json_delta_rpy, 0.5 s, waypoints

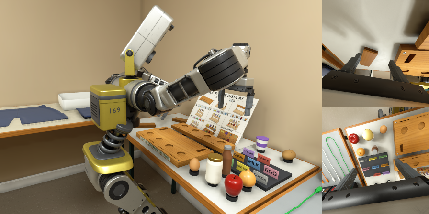R 303 -354 284, 0 0 -100, 0 100 0, 110. L 390 283 73, -47 13 -87, -27 -96 0, 80. Base. Camera -331 -823 462, 53 81 -24, 84 -54 3

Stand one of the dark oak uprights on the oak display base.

{"left": {"position": {"x": -33.4, "y": 13.9, "z": -17.4}, "rotation": {"roll": 0.2, "pitch": 0.3, "yaw": -8.1}}, "base": {"forward": -0.2, "left": -0.1, "turn_left": 0.0}}
